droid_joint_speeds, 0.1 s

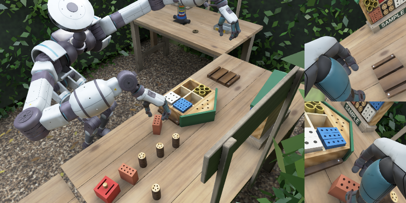R joints 126 54 -76 107 71 -72 36, 805 -201 110, 0 0 -100, 95 31 0, 48, tips 22 24 153, 30 92 155, 6 92 155. L joints 154 51 -106 62 107 -65 -9, 941 471 244, 0 0 -100, -95 30 0, 51, tips 21 -23 153, 30 -94 155, 6 -94 154. Torso joints 248. Camera 1230 -882 940, -40 62 -68, 87 49 -7

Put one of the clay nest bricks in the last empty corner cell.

[-0.07, 0.01, -0.01, 0.01, -0.06, 0.06, 0.01, 0.60, 0.000, 0.000, 0.000, 0.000, 0.000, 0.000, 0.000, 0.000, 0.000, 0.00, 0.00, 0.00, 0.00, 0.00, 0.00, 0.00, 0.57, 0.000, 0.000, 0.000, 0.000, 0.000, 0.000, 0.000, 0.000, 0.000, 0.000]
